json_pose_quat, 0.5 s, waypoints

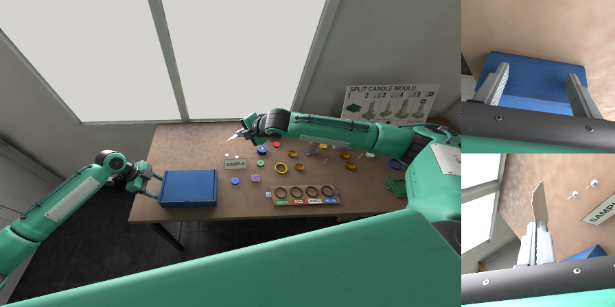R 620 -160 182, 58 40 -71, -59 -40 -70, 0. L 520 197 48, -8 -45 -89, 98 -18 0, 72. Base. Head -12 52. Camera 128 -16 708, 60 -13 -79, -21 -98 0
{"right": {"position": [0.620, -0.160, 0.182], "rotation": [0.337, -0.818, 0.431, -0.176], "gripper": 0.000}, "left": {"position": [0.520, 0.197, 0.048], "rotation": [0.149, 0.748, 0.622, -0.178], "gripper": 0.072}, "base": [0.000, 0.000, 0.000], "head": [-0.211, 0.907]}

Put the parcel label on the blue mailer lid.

{"right": {"position": [0.527, 0.019, 0.176], "rotation": [0.376, -0.909, 0.166, -0.067]}, "left": {"position": [0.520, 0.198, 0.048], "rotation": [0.150, 0.748, 0.622, -0.179]}, "head": [-0.210, 0.907]}
